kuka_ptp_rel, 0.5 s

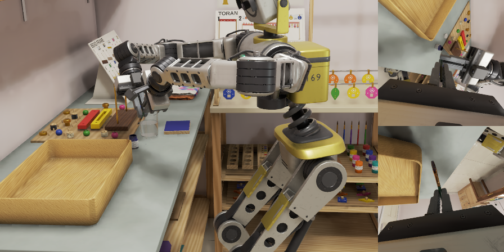R joints 83 24 -75 88 -69 72 135, 445 41 157, -16 62 -77, -97 -25 0, 6. L joints 110 59 -108 117 -60 38 61, 431 84 186, 22 -74 -64, 16 -62 77, 8. Torso joints 316. Base. Camera 506 1539 591, -13 -94 -31, -99 14 -4

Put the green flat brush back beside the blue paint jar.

R: GRIP(0.0)
L: PTP_REL {A1 0.33, A2 1.17, A3 0.51, A4 0.27, A5 0.73, A6 1.08, A7 -0.64}
L: GRIP(30.2)
